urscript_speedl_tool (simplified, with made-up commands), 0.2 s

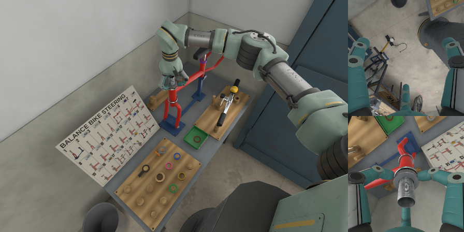R -28 578 567, 0 100 1, -98 0 18, 46, tips 0 -33 133, 26 17 133, -26 15 132. L -305 303 -157, 0 100 0, 57 0 82, 142, tips 0 82 147, 71 -41 147, -71 -41 147. Base. Camera 897, -3 82 57, 100 3 0

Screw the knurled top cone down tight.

right: speedl(in_tool([0.000, 0.002, -0.034, 0.00, 0.00, 0.00]), a=5)
right: rq_move(170)
right: set_thumb([0.000, 0.005, -0.005])
right: set_index([0.000, 0.000, 0.000])
right: set_middle([0.000, 0.000, 0.000])
left: speedl(in_tool([0.001, 0.002, 0.000, 0.00, 0.00, 0.00]), a=5)
left: rq_move(0)
left: set_thumb([0.000, 0.000, 0.000])
left: set_index([0.000, 0.000, 0.000])
left: set_middle([0.000, 0.000, 0.000])
set_base([0.000, 0.000, 0.00])
